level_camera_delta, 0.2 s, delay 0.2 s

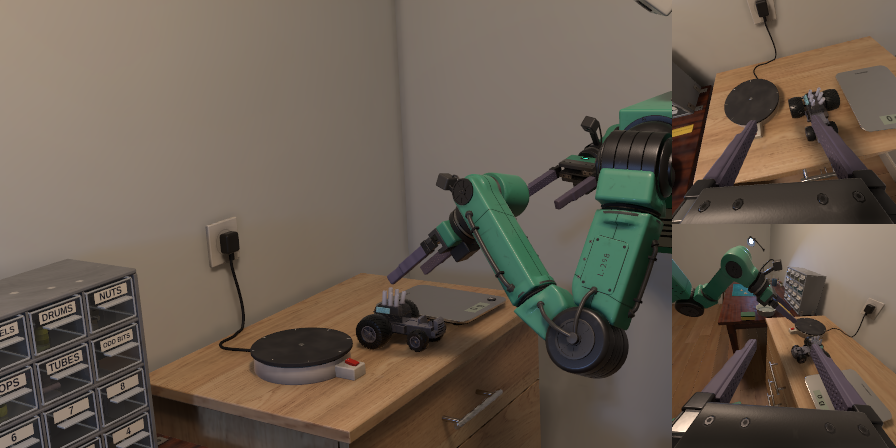R 350 368 1706, -78 29 -55, -58 -3 81, 80. L 97 448 1560, -60 63 49, 67 7 74, 80. Camera 614, -2 22 97, 100 7 0

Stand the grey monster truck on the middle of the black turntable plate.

R499500500500500500500 L524545571494486481500
